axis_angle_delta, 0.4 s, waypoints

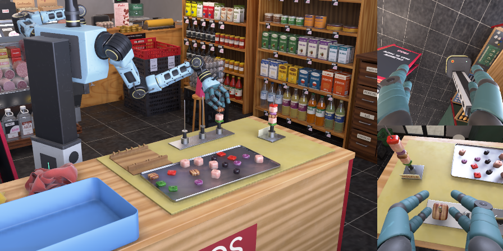R 370 -576 159, -14 -66 -73, -98 20 0, 39, tips 19 -28 131, 19 27 131, -19 25 130, -19 -25 130. L 419 342 303, 0 0 -100, 0 -100 0, 112, tips 19 66 131, 19 -66 131, -19 -66 131, -19 66 131. Base. Camera -1313 -1493 751, 79 51 -34, 55 -84 0

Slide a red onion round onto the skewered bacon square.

right position: -1.2 -0.6 8.5; rotation: -0.17 0.25 0.95 1.6; gripper: 4.0; thumb: 0.0 0.0 0.0; index: 0.0 0.0 0.0; middle: 0.0 0.3 0.1; ring: 0.0 -0.3 0.1
left position: 0.0 0.0 0.0
base: 0.0 0.0 0.0
